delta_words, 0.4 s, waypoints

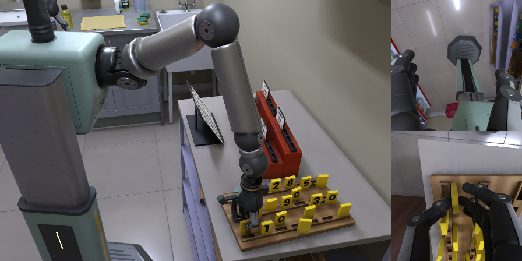R 149 819 688, -1 100 0, -33 0 94, 6, tips 0 -15 145, 23 18 147, 0 8 147, -23 18 147. L -555 456 1288, 0 100 0, 100 0 -9, 126, tips 0 76 145, 23 -74 147, 0 -74 147, -23 -74 147. Base. Camera 890, 0 57 82, 100 0 0

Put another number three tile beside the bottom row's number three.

R up 5 ccw 1 close 6t500505498i500501500m500492496r500501500 L right 0 tipaway 0 B500500501
